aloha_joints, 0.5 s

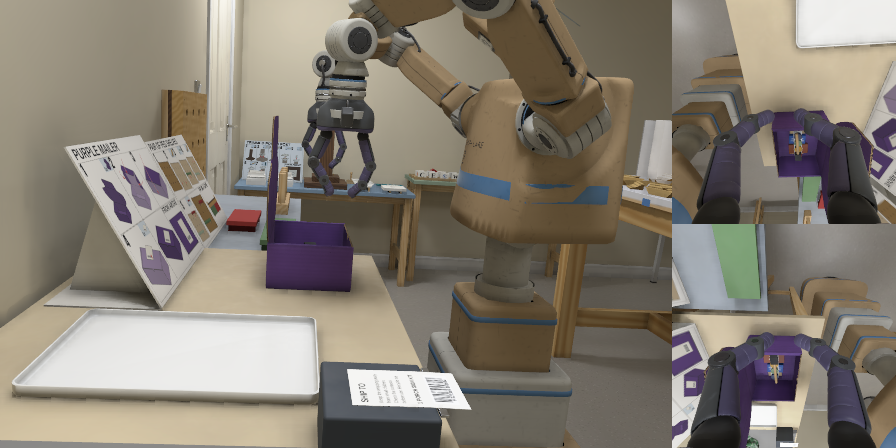R joints 136 27 -122 97 -72 39 -24, 407 -240 219, 0 7 -100, -100 0 0, 23, tips 0 -20 146, 0 20 147. L joints 140 29 -124 103 -69 39 -20, 389 246 221, 0 -7 -100, 100 0 0, 22, tips 0 20 146, 0 -19 146. Torso joints 441. Base. Camera 446 1195 346, -5 -98 -19, -100 4 6
[2.441, 0.514, -2.167, 1.801, -1.205, 0.681, -0.353, 0.18, 0.000, 0.020, 0.146, 0.000, -0.019, 0.146, 2.375, 0.473, -2.125, 1.688, -1.260, 0.675, -0.425, 0.18, 0.000, -0.020, 0.146, 0.000, 0.020, 0.147, 0.441, 0.000, 0.000, 0.000]

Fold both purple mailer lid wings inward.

[2.213, 0.354, -2.252, 1.146, -1.061, 0.928, -0.650, 0.17, 0.000, 0.019, 0.146, 0.000, -0.019, 0.146, 2.171, 0.301, -2.234, 1.044, -1.112, 0.958, -0.722, 0.17, 0.000, -0.019, 0.146, 0.000, 0.019, 0.147, 0.441, 0.000, 0.000, 0.000]
